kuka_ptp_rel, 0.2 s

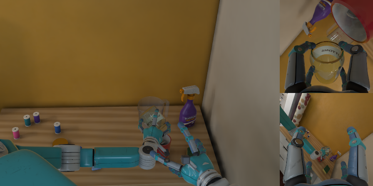R joints 39 47 -1 135 91 -55 101, 378 -119 470, 33 94 -7, 93 -34 -14, 126, tips 0 -73 123, 72 0 123, 0 72 123, -72 0 123. L joints 53 9 -46 54 137 73 -86, 700 189 170, 87 49 -7, -5 -6 -100, 93, tips 0 49 123, 44 0 123, 0 -57 124, -61 0 124. Torso joints 539. Camera -239 -492 1178, 62 51 -60, 66 -75 3

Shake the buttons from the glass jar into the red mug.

R: PTP_REL {A1 0.07, A2 -0.01, A3 -0.06, A4 0.01, A5 -0.07, A6 0.00, A7 0.08}
L: PTP_REL {A1 1.14, A2 -0.70, A3 -1.13, A4 -2.14, A5 0.28, A6 -0.04, A7 -5.16}
L: GRIP(77.7)
L: SET_index({index_x -1.0, index_y 0.0, index_z 0.0})
